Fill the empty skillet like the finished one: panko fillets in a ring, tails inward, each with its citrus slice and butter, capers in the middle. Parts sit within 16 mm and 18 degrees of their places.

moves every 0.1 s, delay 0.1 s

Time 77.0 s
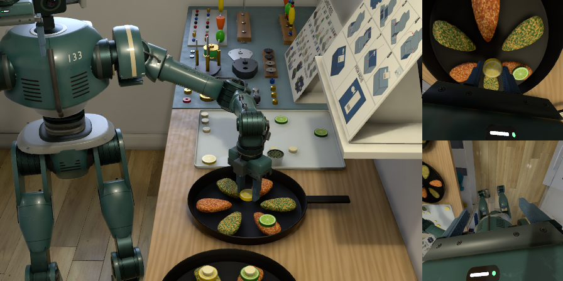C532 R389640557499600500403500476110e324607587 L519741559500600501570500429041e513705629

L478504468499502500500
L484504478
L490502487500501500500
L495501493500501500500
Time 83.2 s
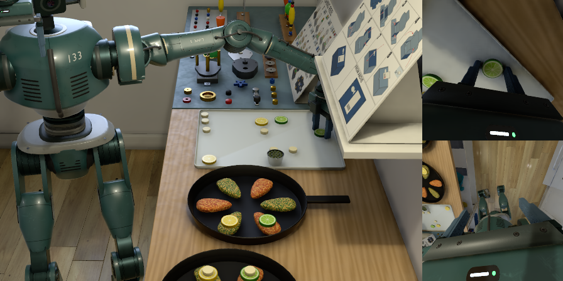C532 R389640557500600501403500476110e324607587 L587753663500600500547500412050e517671668

L500500499500500500497
hold
L500501500500500500497
hold
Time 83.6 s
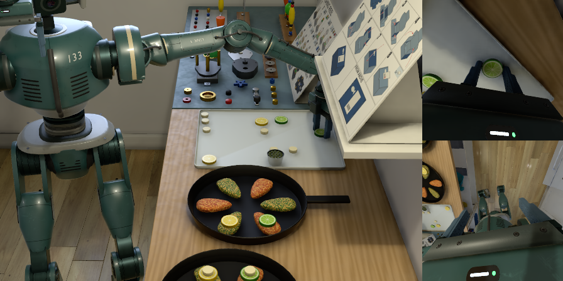C532 R389640557500600501403500476110e324607587 L587753662500600500547500412044e517671668

L500500500500500500497
hold
hold
L500496500
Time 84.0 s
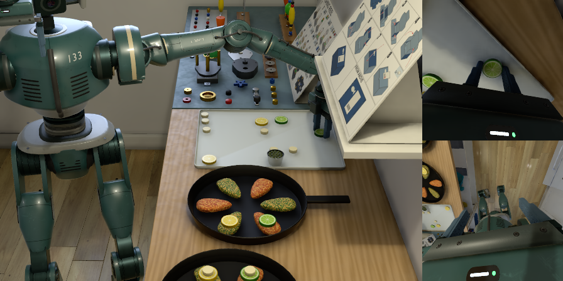C532 R389640557500600501403500476110e324607587 L587753662500600500547500412042e517671668

L499491499500500500497
L496485495500500500496
L491483490500500500508
L483485482
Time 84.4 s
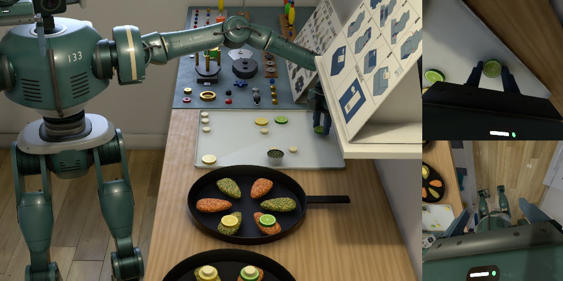C532 R389640557499600501403500476110e324607587 L586749661500600500547500412040e517668670

L475490474
L469492468
L466493465
L464493463
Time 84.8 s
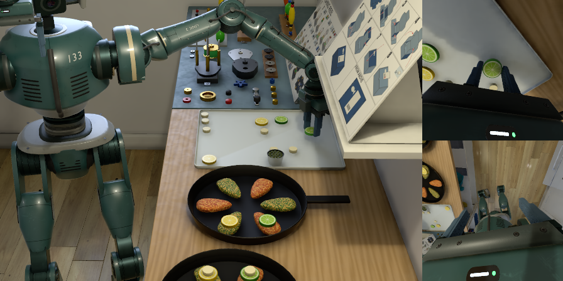C532 R389640557499600501403500476110e324607587 L574744648501600500547500412041e512655675

L464493462
L464493462
L464494462
L464495462e498488493
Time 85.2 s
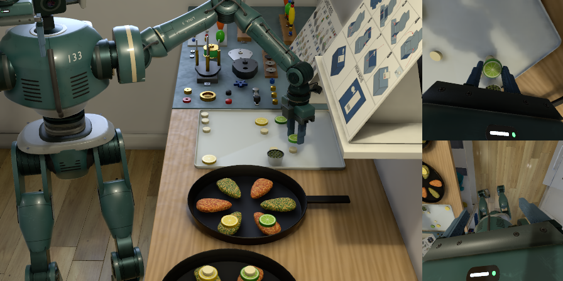C532 R389640557499600501403500476110e324607587 L559742632501600500547500412041e510649674

L464496462
L464497462
L464497462
L464498462
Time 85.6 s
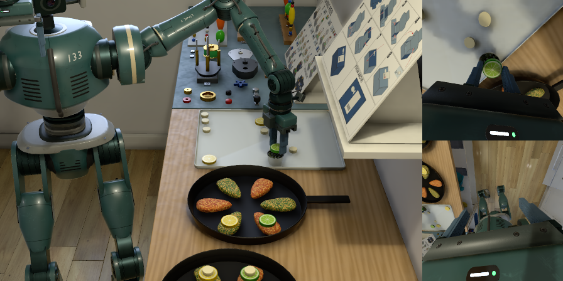C532 R389640557499600501403500476110e324607587 L545740617501600500547500412041e510646671

L464500462
L465500462
L465500462
L464500462e512523483
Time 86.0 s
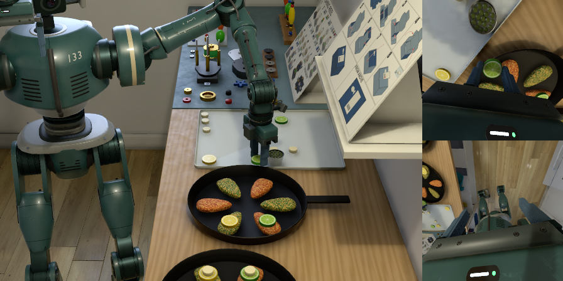C532 R389640557499600501403500476110e324607587 L529740599501600500547500412041e514651665

L465501463
L471501470e512540487
L480501477e509533489
L484500481e504507484
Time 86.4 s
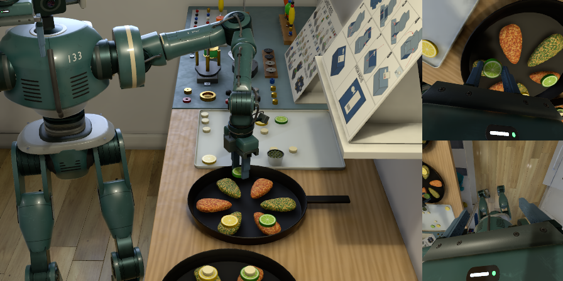C532 R389640557499600501403500476110e324607587 L516741586500600500547500412041e519665659

L483500481e499480475
L476502473e494465459
L469504466e491467449
L468506466
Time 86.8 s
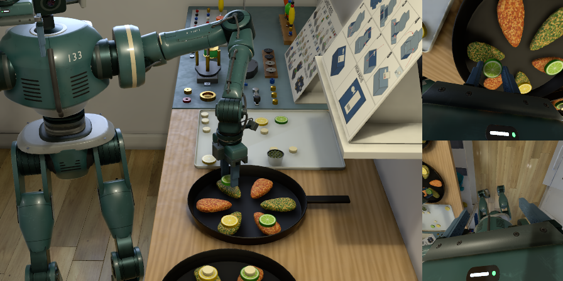C532 R389640557500600500403500476110e324607587 L507742576501600501547500412041e517654643

L473505472
L482503481499499501500
L490501489
L495501494
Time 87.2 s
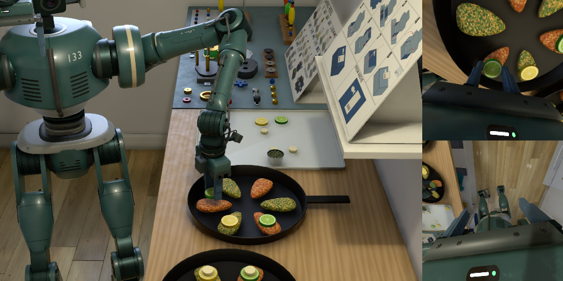C532 R389640557499600501403500476110e324607587 L498743567500600500547500412041e514650630

hold
hold
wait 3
L501499500
hold
